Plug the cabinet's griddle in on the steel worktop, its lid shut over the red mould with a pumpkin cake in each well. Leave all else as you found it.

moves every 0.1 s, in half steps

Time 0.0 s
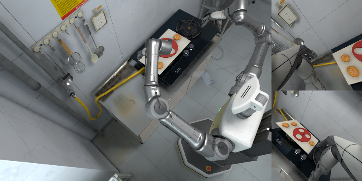C564 R608753487500600500414500551104t509490633i525612635m507613635r489613631e695761463 L499749425500600500586500449104t509510633i525388635m506387635r489387631e508712325

R502498496 L502498496
B497501500
B489504500
B478508500
B467512500
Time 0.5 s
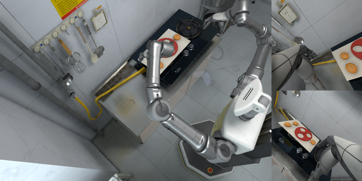C564 R612754482500600499414500551104t509490633i525612635m507613635r489613631e698761459 L503750420500600499586499449104t509510633i525388635m506387635r489387631e511712321

B458516500
B450518500
B444520500
R500498500 B440522500
B439522500
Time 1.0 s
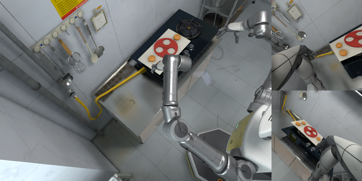C564 R632753458500600500414500551104t509490633i525612635m507613635r489613631e717761437 L523749395500600500586500449104t509510633i525388635m506387635r489387631e530712299

B439522500
B442521501
B446520500
B453517500
L498500500 B461514500
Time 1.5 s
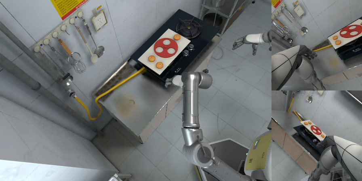C564 R652753433500600500414500551104t509490633i525612635m507613635r489613631e737761412 L543749371500600500586500449104t509510633i525388635m506387635r489387631e550712274

B470511500
B480507500
hold
hold
hold
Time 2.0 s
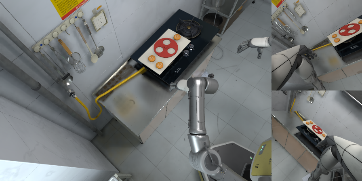C564 R656753429500600500414500551104t509490633i525612635m507613635r489613631e743761404 L547749366500600500586500449104t509510633i525388635m506387635r489387631e557713267

hold
hold
hold
hold
hold
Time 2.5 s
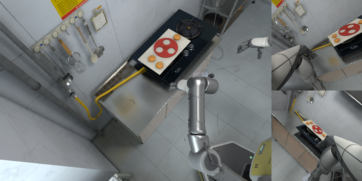C564 R656753428500600500414500551104t509490633i525612635m507613635r489613631e743761404 L547749365500600500586500449104t509510633i525388635m506387635r489387631e557712266

hold
R502498498500502500500
R502496498502506500500
R500498502504512498500
R499498508506520496500
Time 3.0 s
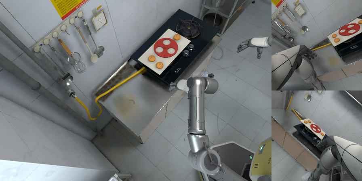C564 R656753429501600501418500557104t509490633i525612635m507613635r489613631e743760404 L547749365500600500586500449104t509510633i525388635m506387635r489387631e557712266

R499498512510528495500
R499494514512534497500e494482502
R499490514516540499500e494480502
R497486516520546503500e496472500
R495482516527550506500e496468500 L502496496
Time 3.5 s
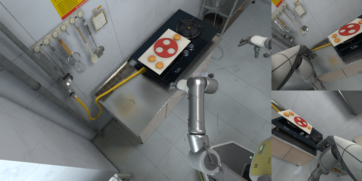C564 R656751435504599514445490583104t509490633i525612635m507613635r489613631e742754404 L547749366500600500586500449104t509510633i525388635m506387635r489387631e557713266

R493474515531550512500e492464501
R493464513537550517500
R488456507544548527500
R484448501551542534500
R480442497553534540500
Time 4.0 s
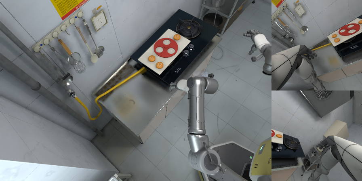C564 R652740439495586551491448585104t509490633i525612635m507613635r489613631e740743404 L547749365500600500586500449104t509510633i525388635m506387635r489387631e557712266

R478440498553522544500e488478501
R478442502551508544500e492504505
R479444510551498538500e496520506
R479450510550492530500e499534510
R476456502550488526500e495544512
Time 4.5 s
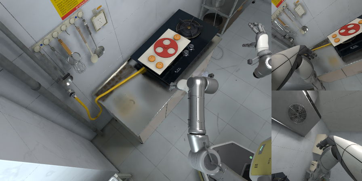C564 R645723442471547584519417553104t509490633i525612635m507613635r489613631e738744405 L547749366500600500586500449104t509510633i525388635m506387635r489387631e557712267

R473462492552484522500e497546510
R468474480551482516500e493550511
R461486467551478510500e491556511
R453498455551476506500e483564513
R444516446550474500500e483564513
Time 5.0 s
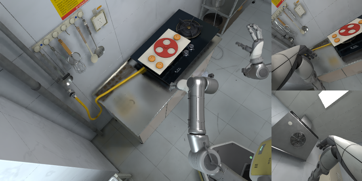C564 R633717434452501588524404514104t509490633i525612635m507613635r489613631e735757408 L547749365500600500586500449104t509510633i525388635m506387635r489387631e557712266

R430550441546470493500e479560512
R414602450529468482500e482552507 Le503504508
R413650468508468471500e484540505
R427676483493468464500e496518500
R445686486485470463500e500512498
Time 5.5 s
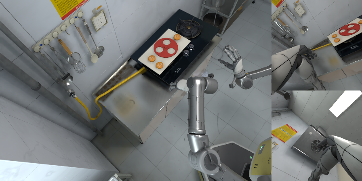C564 R612752424429501570501400503104t509490633i525612635m507613635r489613631e731769410 L547749366500600500586500449104t509510633i525388635m506387635r489387631e557712266

R463684483481474463500e502506500
R478676476479476463500e500508498
R492668471479478465500e504504500
R506654468482480467500e504504498
R514638467482482471500e502500500
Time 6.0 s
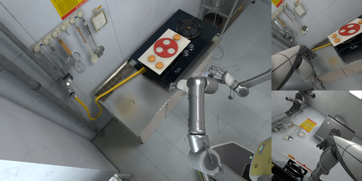C564 R609799416422535552470406517104t509490633i525612635m507613635r489613631e732772410 L547749366500600500586500449104t509510633i525388635m506387635r489387631e557712266

R520620466482484473500e502498500
R524604466484486477500e502500500
R524588470486488479500e502504498
R522570474489492483500e498502500
R518552479491494487500
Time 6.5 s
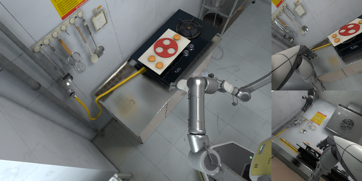C564 R615825408425554538452416524104t509490633i525612635m506613635r489613631e732773410 L547749365500600500586500449104t509510633i525388635m506387635r489387631e557712266

R513532485493496490500
R509518489
R504504494498498498500
R500498498
hold
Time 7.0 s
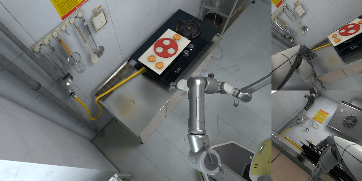C564 R616829406426558535448418525104t509490633i525612635m506613635r489613631e733773409 L547749365500600500586500449104t509510633i525388635m506387635r489387631e557712266

hold
hold
hold
R502496496
R502494496
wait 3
L502500498
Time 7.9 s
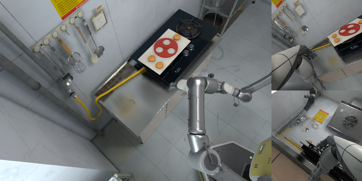C564 R616829406426558535448418525104t509490633i525612635m506613635r489613631e733773409 L547749365500600500586500449104t509510633i525388635m506387635r489387631e557712266

L502504502504498498500
L505512510510496493500
L507520520515494489500e492516507
L510528527519492485500e493520509
L517536535525488480500e491528509
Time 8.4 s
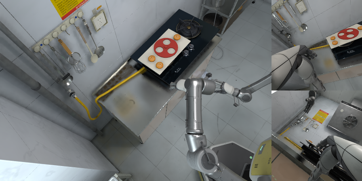C564 R616829406426558535448418525104t509490633i525612635m506613635r489613631e733773409 L549754372509599512589497454104t509510633i525388635m506387635r489387631e555715267

L521542543530486474500e487536509
L523546546534482467500e485542509
L528548550537478459500e485548509
L534550554541476451500e482554507
L538550553542472443500e482558507
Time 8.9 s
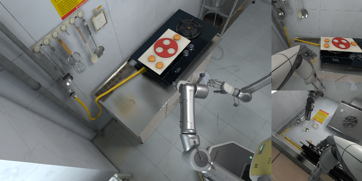C564 R616829406426558535448418525104t509490633i525612635m506613635r489613631e733773409 L558767388537580547592477468104t509510633i525388635m506387635r489387631e551726269

L540548551543468435500e482562507
L540546549543466427500e482572505
L539542545540464417500e484578507
L537540537540460409500e486580505
L530536530537458401500e488582501
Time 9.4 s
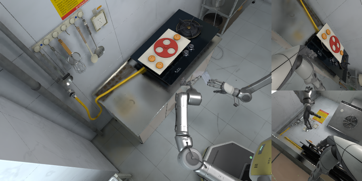C564 R616829406426558535448418525104t509490633i525612635m506613635r489613631e733773409 L568776403551519584563426478104t509510633i525388635m506387635r489387631e547744269

L524534522534460393500e490590497
L515534513532460385500e494592498
L506538504529460382500e498594494
L502540494527464378500e502596494
L495546484527468376500e503594488
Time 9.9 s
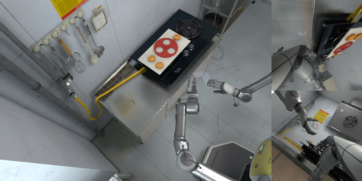C564 R616829406426558535448418525104t509490633i525612635m506613635r489613631e733773409 L568785406501460591475411461104t509510633i525388635m506387635r489387631e545766268

L488550477527468374500e507594483
L488552471527472374500e513600483
R500498496 L485558463527476376500e515592483
L485562459531478379500e519586483
L485564455534478383500e521580482
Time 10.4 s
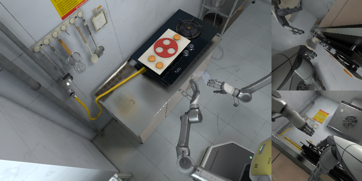C564 R616829406426558535448418525104t509490633i525612635m506613635r489613631e733773409 L561801397436477573426493433104t509510633i525388635m506387635r489387631e548789263

L486566451536480389500e523574484
L488566449537480397500e525570484
L490562449539480405500e527566484
L490558447540480415500e527560484
L494556446539482423500e527554484
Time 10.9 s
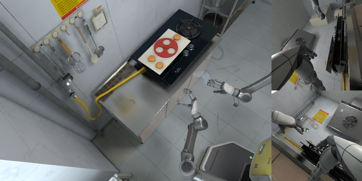C564 R616829406426558535448418525104t509490633i525612635m506613635r489613631e733773409 L558820383423521560469571436104t509510633i525388635m506387635r489387631e554807258

L496552448537482431500e527550486
L496548450536482439500e525544488
L497542454532482450500e523538490
L499536458529484458500e521534490
L499528462524486466500e520528493
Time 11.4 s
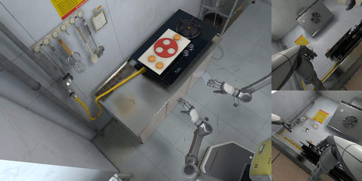C564 R616829406426558535448418525104t509490633i525612635m506613635r489613631e733773409 L557833371430539559518590461104t509510633i525388635m506387635r489387631e560818253

L500522470520488474500e516520495
L500516476515490481500e514516499
L501510484509494487500e510510499
Le506506502
L502500496502498500500
